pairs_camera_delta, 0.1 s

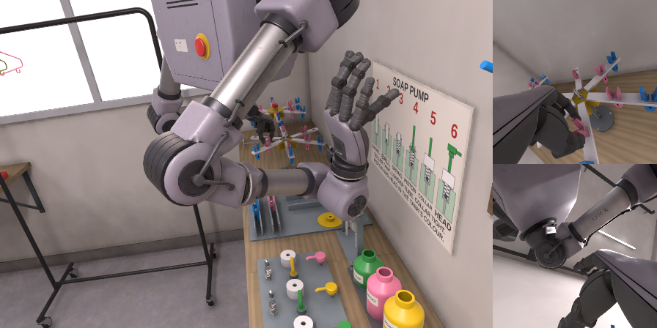R 204 -138 567, 54 -80 -25, -76 -34 -56, 96, tips 15 -12 123, 26 105 124, 5 106 125, -16 106 122, -40 102 103. L 83 -102 1447, 13 89 44, -68 41 -61, 10, tips 15 -29 124, 22 -63 125, 5 -45 63, -12 -43 56, -28 -40 50. Base. Camera 747, -14 -89 -44

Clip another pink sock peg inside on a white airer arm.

R: position x=+0 y=+0 z=+0 thumb thumb_x=+0 thumb_y=+0 thumb_z=+0 index index_x=+0 index_y=+0 index_z=+0 middle middle_x=+0 middle_y=+0 middle_z=+0 ring ring_x=+0 ring_y=+0 ring_z=+0 | L: position x=+1 y=+5 z=+2 rotation rx=-0.6 ry=-0.4 rz=-0.1 grip=-10 thumb thumb_x=+2 thumb_y=-11 thumb_z=-3 index index_x=-1 index_y=+10 index_z=-3 middle middle_x=+0 middle_y=+1 middle_z=+0 ring ring_x=+0 ring_y=+0 ring_z=+0 little little_x=+0 little_y=+1 little_z=+1 | base forward=+0 left=+0 turn_left=+0.0
